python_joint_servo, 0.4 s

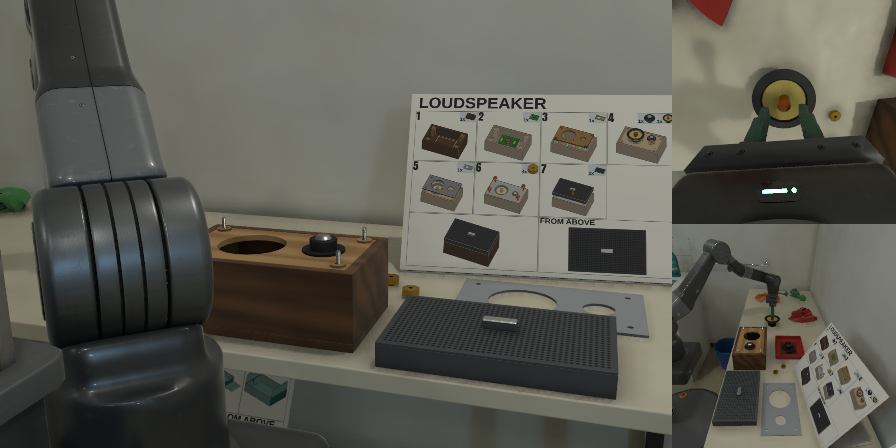R joints -42 55 56 0 68 42, 580 384 92, 0 0 -100, -1 -100 0, 41. Torso joints 411. Base. Camera -392 -328 381, 91 32 -26, 32 -95 -1
arm.servo_j([-0.736, 0.968, 0.982, 0.000, 1.194, 0.741])
arm.gripper.move(0.041)
torso.move(0.411)
base.move(0.000, 0.000, 0.000)

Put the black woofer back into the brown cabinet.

arm.servo_j([-0.735, 1.005, 1.000, 0.000, 1.138, 0.740])
